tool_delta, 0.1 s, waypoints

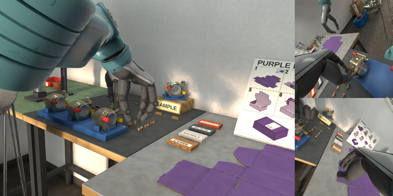R -18 188 548, 0 100 1, 82 -1 58, 16, tips 15 31 124, 21 62 125, 4 63 125. L -99 230 813, 0 100 1, -54 -1 84, 14, tips 15 -26 124, 16 -67 126, 6 -43 74. Base. Camera 335, 1 25 97, 100 -6 0

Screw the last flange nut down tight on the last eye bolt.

R501499500501500500501t500501500i500500500m500501500 L503498500501501454501t500500500i500500500m500500500 B500500500
